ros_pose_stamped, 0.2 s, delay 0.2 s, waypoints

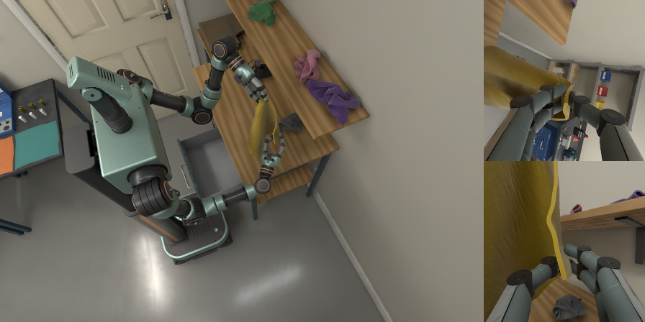R 591 -38 1079, 62 74 28, 75 -65 5, 0, tips 0 -7 147, 12 7 148, -12 6 147. L 545 13 1302, 34 -77 -53, 18 -50 85, 0, tips 0 9 146, 12 -4 147, -12 -4 147. Base. Camera 277 -608 2148, 10 43 -90, 93 -35 -6
right_pose: {position: {x: 0.5913, y: -0.0384, z: 1.0790}, orientation: {x: -0.538, y: -0.269, z: -0.733, w: 0.316}}
right_gripper: {position: 0.0000}
right_thumb: {thumb_x: 0.0000, thumb_y: -0.0067, thumb_z: 0.1467}
right_index: {index_x: 0.0115, index_y: 0.0072, index_z: 0.1480}
right_middle: {middle_x: -0.0115, middle_y: 0.0062, middle_z: 0.1475}
left_pose: {position: {x: 0.5445, y: 0.0128, z: 1.3017}, orientation: {x: 0.860, y: 0.166, z: 0.107, w: 0.471}}
left_gripper: {position: 0.0000}
left_thumb: {thumb_x: 0.0000, thumb_y: 0.0090, thumb_z: 0.1461}
left_index: {index_x: 0.0115, index_y: -0.0043, index_z: 0.1473}
left_middle: {middle_x: -0.0115, middle_y: -0.0039, middle_z: 0.1469}
base: {forward: 0.0000, left: 0.0000, turn_left: 0.000}

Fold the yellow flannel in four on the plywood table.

right_pose: {position: {x: 0.5911, y: -0.0383, z: 1.0779}, orientation: {x: -0.538, y: -0.271, z: -0.733, w: 0.316}}
right_thumb: {thumb_x: 0.0000, thumb_y: 0.0192, thumb_z: 0.1321}
right_index: {index_x: 0.0115, index_y: -0.0147, index_z: 0.1371}
right_middle: {middle_x: -0.0115, middle_y: -0.0131, middle_z: 0.1379}
left_pose: {position: {x: 0.5454, y: 0.0125, z: 1.3011}, orientation: {x: 0.860, y: 0.165, z: 0.108, w: 0.470}}
left_thumb: {thumb_x: 0.0000, thumb_y: -0.0150, thumb_z: 0.1326}
left_index: {index_x: 0.0115, index_y: 0.0143, index_z: 0.1374}
left_middle: {middle_x: -0.0115, middle_y: 0.0146, middle_z: 0.1377}
base: {forward: 0.0000, left: -0.0002, turn_left: 0.000}
